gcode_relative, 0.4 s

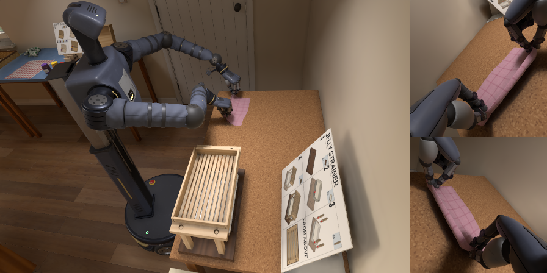R 528 114 51, 8 0 -100, 99 9 8, 0, tips 16 34 126, 24 49 125, 6 48 127, -10 41 57, -21 41 52. L 600 296 51, 5 -5 -100, -73 68 -7, 0, tips 15 -39 125, 24 -49 125, 7 -49 126, -10 -41 57, -21 -40 52. Base. Camera 475 -957 917, -6 73 -68, 98 -7 -16

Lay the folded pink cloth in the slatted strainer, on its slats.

T1 G91 G1 X1.4 Y-0.9 Z25.6
T1 M100 (ring) -0.4 1.7 -1.3
T1 M100 (little) -0.3 0.9 -0.8
T2 G91 G1 X1.1 Y-0.5 Z26.1
T2 M100 (ring) -0.4 -1.2 -0.9
T2 M100 (little) -0.4 -1.0 -0.9
